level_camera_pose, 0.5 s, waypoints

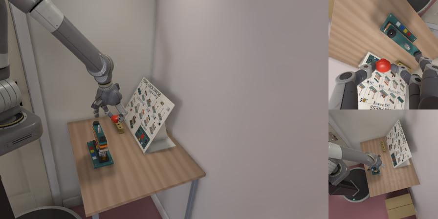R -188 514 882, 14 96 26, -87 -1 49, 35, tips 0 -30 175, 30 94 176, 0 28 177, -30 97 176. Base. Camera 1543, 4 46 89, 100 -9 0
R453628470514596526413499549035t500500500i500500500m500500500r500500500 B500500500

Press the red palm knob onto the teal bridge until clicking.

R431627476510596527410497543021t500529489m500456479r500501500
